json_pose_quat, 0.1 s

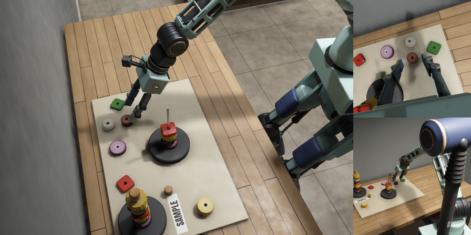R 738 65 81, 48 9 -87, 18 -98 0, 57. Base. Camera 660 650 844, -6 -57 -82, -99 11 0
{"arm": {"position": [0.738, 0.065, 0.081], "rotation": [0.023, -0.963, -0.086, -0.252], "gripper": 0.057}, "base": [0.000, 0.000, 0.000]}

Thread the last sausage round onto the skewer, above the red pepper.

{"arm": {"position": [0.738, 0.065, 0.082], "rotation": [0.022, -0.963, -0.086, -0.255]}}
